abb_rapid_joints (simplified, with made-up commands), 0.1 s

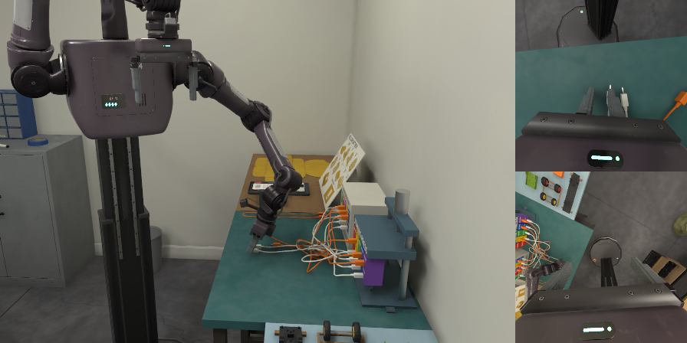R joints 161 -5 -136 92 -27 69 -162, 442 36 591, 0 0 -100, 0 -100 0, 110. L joints -23 55 -10 86 -71 -18 -53, 182 373 27, -26 -27 -93, -74 67 1, 24. Torso joints 920. Base. Camera 1366 -211 706, -85 44 -29, 45 89 0
T_ROB_R: MoveAbsJ [161.5,-5.0,-136.4,91.7,-26.8,69.3,-162.3], v10, fine, tool0;
T_ROB_R: g_MoveTo 110.0;
T_ROB_L: MoveAbsJ [-23.5,54.5,-10.1,86.3,-70.7,-18.1,-52.5], v10, fine, tool0;
T_ROB_L: g_MoveTo 24.2;
Set_torso [920.3];
Set_base [0.0,0.0,0.0];

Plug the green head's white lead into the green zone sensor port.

T_ROB_R: MoveAbsJ [161.5,-5.0,-136.4,91.6,-26.8,69.4,-162.3], v10, fine, tool0;
T_ROB_L: MoveAbsJ [-23.4,54.3,-10.1,86.3,-70.3,-17.9,-52.7], v30, fine, tool0;
T_ROB_L: g_MoveTo 23.8;
Set_base [0.0,-0.2,0.0];
